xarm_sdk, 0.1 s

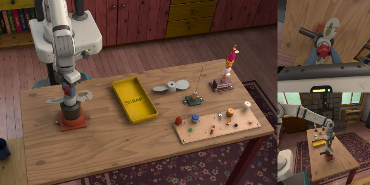R 599 -76 190, 0 -1 -100, 91 42 0, 38. Camera 1519 -212 1176, -61 30 -73, 36 93 7
arm.set_servo_cartesian([598.8, -75.6, 190.1, -179.9, 0.3, 114.6])
arm.set_gripper_position(293)

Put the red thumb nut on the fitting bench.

arm.set_servo_cartesian([598.7, -73.9, 192.7, -180.0, 0.3, 141.6])
arm.set_gripper_position(8)
